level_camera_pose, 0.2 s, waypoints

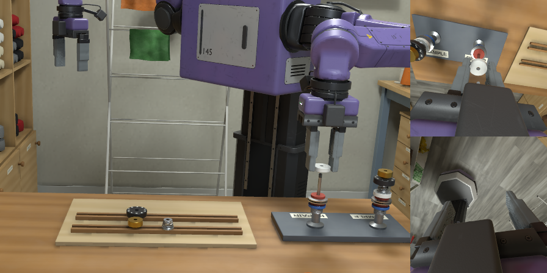R -349 201 1490, 0 100 0, -74 0 68, 94. L 225 285 957, 0 100 0, -100 0 -7, 31. Base. Camera 420, 1 25 97, 100 -5 0
R413550622500600500426500568094 L556571489500600500400500493031 B500500500

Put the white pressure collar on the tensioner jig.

L556573489500600500400500493000
